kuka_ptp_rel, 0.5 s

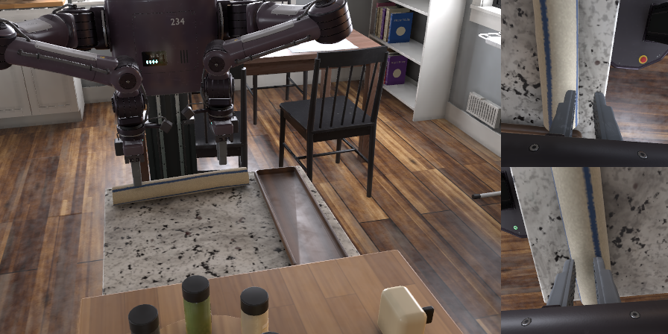R joints 100 34 -114 134 -72 -7 96, 304 -113 59, 1 -1 -100, 100 0 1, 20. L joints 102 35 -113 142 -73 -7 104, 261 117 71, 0 0 -100, -100 0 0, 19. Torso joints 758. Base. Camera 1536 -78 727, -86 19 -47, 22 98 -1

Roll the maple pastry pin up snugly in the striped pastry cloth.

R: PTP_REL {A1 -0.40, A2 -0.31, A3 0.10, A4 2.30, A5 -0.41, A6 -1.10, A7 2.53}
R: GRIP(16.8)
L: PTP_REL {A1 1.27, A2 0.71, A3 1.18, A4 -2.32, A5 -0.82, A6 2.82, A7 -2.61}
L: GRIP(78.7)
